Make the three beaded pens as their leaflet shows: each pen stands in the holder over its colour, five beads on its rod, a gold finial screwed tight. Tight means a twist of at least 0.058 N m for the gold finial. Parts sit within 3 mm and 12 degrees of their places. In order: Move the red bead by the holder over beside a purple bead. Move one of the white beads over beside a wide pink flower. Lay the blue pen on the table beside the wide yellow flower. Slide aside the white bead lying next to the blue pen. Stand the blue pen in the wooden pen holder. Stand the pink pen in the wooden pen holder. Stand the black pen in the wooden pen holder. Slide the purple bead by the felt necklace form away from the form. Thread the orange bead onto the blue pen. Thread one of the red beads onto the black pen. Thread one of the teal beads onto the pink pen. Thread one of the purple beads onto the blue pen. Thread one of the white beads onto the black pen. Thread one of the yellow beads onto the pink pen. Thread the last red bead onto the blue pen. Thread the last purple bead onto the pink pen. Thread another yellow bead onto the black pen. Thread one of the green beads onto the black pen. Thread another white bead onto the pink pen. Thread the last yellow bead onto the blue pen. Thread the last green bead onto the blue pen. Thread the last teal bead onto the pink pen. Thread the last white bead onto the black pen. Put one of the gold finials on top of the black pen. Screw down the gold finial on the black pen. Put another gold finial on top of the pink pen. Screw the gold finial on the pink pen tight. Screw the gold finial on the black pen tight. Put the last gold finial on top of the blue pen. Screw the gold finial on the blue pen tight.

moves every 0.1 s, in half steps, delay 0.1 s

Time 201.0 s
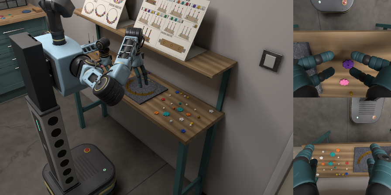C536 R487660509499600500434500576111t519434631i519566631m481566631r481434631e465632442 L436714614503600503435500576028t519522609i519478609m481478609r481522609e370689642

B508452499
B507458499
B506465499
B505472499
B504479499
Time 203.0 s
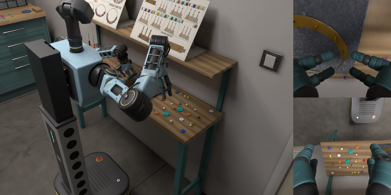C536 R511660489500600500435500576111t519434631i519566631m481566631r481434631e489632422 L473714607523595520434500575028t519522609i519478609m481478609r481522609e394684626

L594494602548500447500
L592496600545500448500e495494506
L581500589534500461500e507490507
L569504575518500480500e522486504
L547510553493500507500
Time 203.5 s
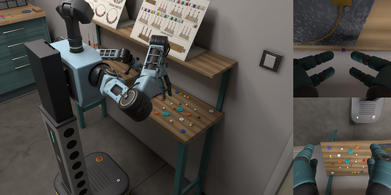C536 R511659489500600500435500576111t519434631i519566631m481566631r481434631e489632422 L493714628551572547433499574028t519522609i519478609m481478609r481522609e393683628

L529516533469500531500
L514522518451500551500
L505526507441500562500
L500524500437500568500
L499522494437500566500
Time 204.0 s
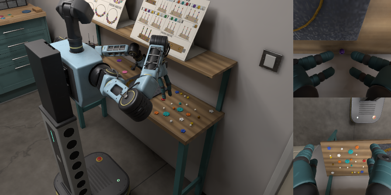C536 R511659489500600500435500576111t519434631i519566631m481566631r481434631e489632422 L500718636533589531433499574028t519522609i519478609m481478609r481522609e406678626

L497514492453502547500
hold
L494500497491500509500
hold
hold
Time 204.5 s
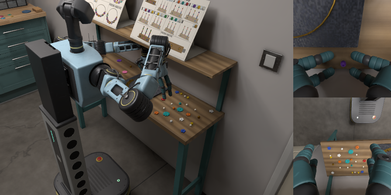C536 R511660489500600500435500576111t519434631i519566631m481566631r481434631e489632421 L499722634504600503433501574028t519522609i519478609m481478609r481522609e421671621

L498500500
L500508502500500502500t500499500i500502499m500502499r500498499
L503520506498500504500t500497499i500505498m500505498r500495498
L505530511t500499500i500501500m500502500r500498500
L503530510498500504500m500500501r500500501
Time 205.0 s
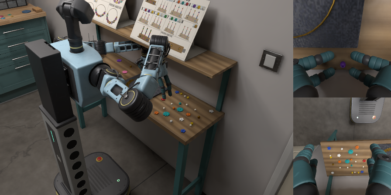C536 R511659489500600500435500576111t519434631i519566631m481566631r481434631e489632421 L499723634503600502433500574026t519521609i519480608m481479608r481521608e422671620

L501528508
L500524504
L498518502r500501500
L498510500
hold
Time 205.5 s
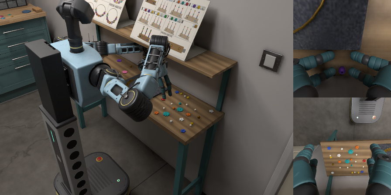C536 R511659489500600500435500576111t519434631i519566631m481566631r481434631e489632421 L500729636501600501433500574025t519521609i519480609m481480609r481521609e425671617

hold
Lt500495501i500504501m500505500r500495500
hold
Lt500495500i500505500m500505500r500495500
Lt500495500i500505500m500505500r500495500
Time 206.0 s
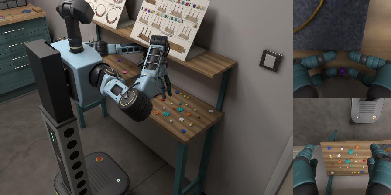C536 R511659489500600500435500576111t519434631i519566631m481566631r481434631e489632421 L500729636501600501433500574017t519516609i519483609m481484609r481517609e425671617

Lt500495500i500505500m500505500r500495500
Lt500495500i500505500m500505500r500495500
Lt500495501i500505501m500499500r500501500
Lt500495500i500505500
Lt500495500i500505500m500499499r500501499
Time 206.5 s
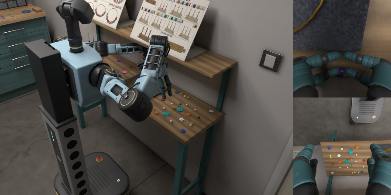C536 R511659489500600500435500576111t519434631i519566631m481566631r481434631e489632421 L500729636501600501433500574002t519508609i519491609m481486609r481515610e425671617

Lt500496500i500505500
Lt500500499i500501499m500502499r500498499
Lt500499499i500502498m500505498r500495498
Lt500498497i500504496m500507496r500493496
L494496503t500498498
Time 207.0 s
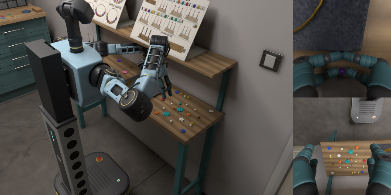C536 R511660489499600500435500576111t519434631i519566631m481566631r481434631e489632421 L500729636501600501433500574000t519506608i519493608m481487609r481513609e425671617

L489492507498500498500t500499499i500502498m500504498r500496498
L482490514t500499499i500503498r500496497
L498498500500500500500t500498499m500505497r500495497
hold
hold
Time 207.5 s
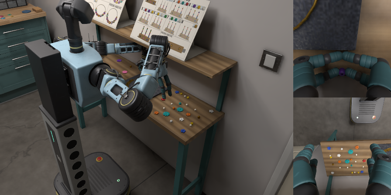C536 R511659489500600500435500576111t519434631i519566631m481566631r481434631e489632421 L499729637501600501433500574000t519506608i519494608m481487608r481513608e423671618

hold
hold
L469494523
L447490545500500498500i500504497
L434490552
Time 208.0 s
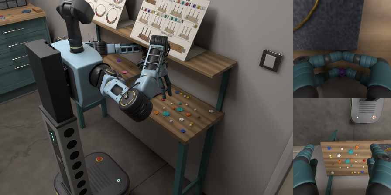C536 R511660489499600500435499576111t519434631i519566631m481566631r481434631e489632421 L498729638501600501433500574000t519506608i519494608m481488608r481513608e424671618

L439494542
L443498522t500497499i500505498m500504498r500496498
L445500508i500505497
L444498496i500505497
L447500491t500496498i500506497m500502500r500498500
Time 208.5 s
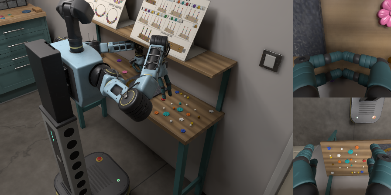C536 R511659489499600500435499576111t519434631i519566631m481566631r481434631e489632421 L486728644502600502433500574000t519506608i519494608m481493605r481508605e411674626

L453504489
L463508490
L477506494i500506496
Lt500496497m500502499r500498499
L494500497
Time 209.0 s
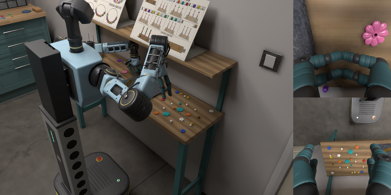C536 R511659489500600500435500576111t519434631i519566631m481566631r481434631e489632421 L478729642502600502433500574000t519505608i519494609m481494606r481507606e402677629

hold
hold
hold
hold
L504484500t500496498
L510470499t500501499i500501498m500497501r500502501
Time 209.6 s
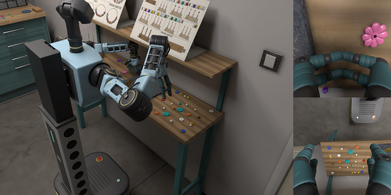C536 R511659489500600500435500576111t519434631i519566631m481566631r481434631e489632421 L478729642502600501433500574000t519505608i519494609m481494606r481507606e402677629

L522460498502500496500t500510500i500491500m500490502r500510502
L534462499t500514500i500485500m500485503r500514503
L546468499505500494500t500514501i500485501m500487502r500513502
L554474500507500493500
L561476498507500491500
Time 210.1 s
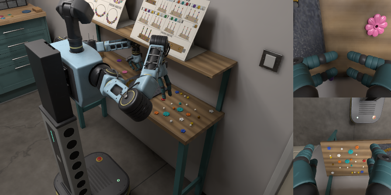C536 R511659489500600500435500576111t519434631i519566631m481566631r481434631e489632421 L483722642503600502433500574020t519518609i519482609m481482609r481518609e406674628

L558478500507500493500
L542484498505500494500
hold
hold
hold
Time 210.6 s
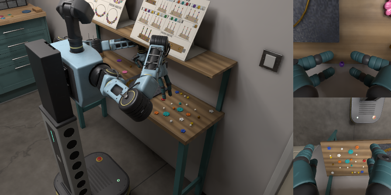C536 R511660489500600500435500576111t519434631i519566631m481566631r481434631e489632421 L494719642507600506433500574028t519522609i519478609m481478609r481522609e415671625

hold
Lt500502503i500499503m500498503r500501503
Lt500511513i500489513m500489513r500511513
Lt500525520i500473521m500473521r500527521
Lt500537518i500465519m500465519r500536519
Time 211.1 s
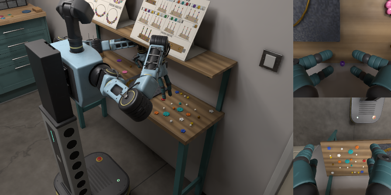C536 R511659489500600500435500576111t519434631i519566631m481566631r481434631e489632421 L494719642508600506433500574050t519534622i519468621m481468621r481532621e415671625

Lt500532509i500468510m500468510r500532510
Li500482503m500482503r500518503
Li500489500m500489500r500511500
Lr500505500
hold
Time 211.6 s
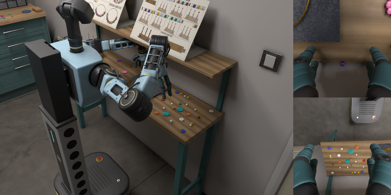C536 R511659489500600500435500576111t519434631i519566631m481566631r481434631e489632421 L494719642508600506433500574112t519566631i519436632m481436631r481564631e415671625

L500498502t500488500i500511500m500512500r500489500
L503498506m500512500
L505498509t500490499i500510499m500511499r500489499
Lt500490499i500509499m500510499r500490499
Lt500489500i500510500m500511500r500489500
Lt500488500i500511500m500512500r500488500
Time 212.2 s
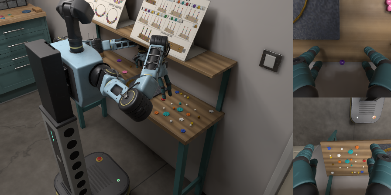C536 R511659489500600500435500576111t519434631i519566631m481566631r481434631e489632421 L495719643507600506433500574089t519552631i519447632m481448631r481553631e416670625

Lt500488500i500511500m500512500r500488500
Lt500488500i500510500m500512500r500489500
Lt500488500i500511500m500512500r500488500
Lt500488500i500511500m500512500r500488500
Lt500495500i500511500m500512500r500488500
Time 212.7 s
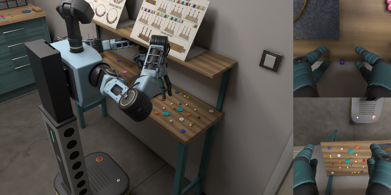C536 R511659489500600500435500576111t519434631i519566631m481566631r481434631e489632421 L495719643507600506433500574055t519533631i519462632m481465631r481536631e416670625

Lt500495500i500512500m500505500r500495500
Lt500496500i500506500m500505500r500494500
Lt500499500m500501500r500499500
L500500500t500496499i500507498m500509498r500492498
L506504505t500498500i500504499m500503499r500497499
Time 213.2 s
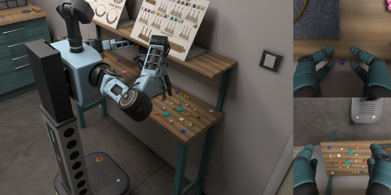C536 R511659489500600500435500576111t519434631i519566631m481566631r481434631e489632421 L495719643507600506433500574034t519524631i519474632m481475631r481525631e416670625

L511508511500500502500t500495499i500508498m500507498r500493498
L513512513t500499500i500502500m500501500r500499500
L509512511t500496499i500507499m500506499r500494499
L505514507t500499500i500501500m500500501r500500501
L502514504500500500500t500496499i500506499m500505499r500495499
